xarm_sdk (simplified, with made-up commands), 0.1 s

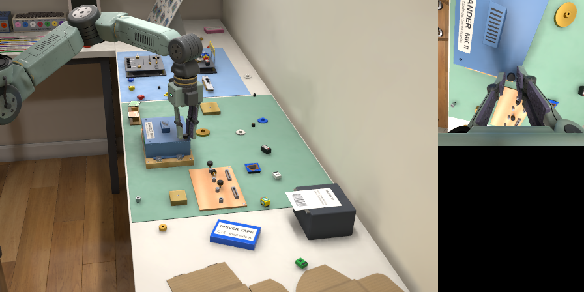R 731 -31 871, -1 1 -100, 95 31 -1, 22. Base. Camera 542 -1400 1578, 18 86 -48, 98 -19 2
arm.set_servo_cartesian([731.3, -30.8, 871.2, -179.7, -0.4, 108.3])
arm.set_gripper_position(152)
base.move(0.0, 0.0, 0.0)

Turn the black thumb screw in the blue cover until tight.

arm.set_servo_cartesian([731.4, -30.9, 871.3, -179.7, -0.4, 116.8])
arm.set_gripper_position(61)
base.move(0.0, -0.1, 0.0)
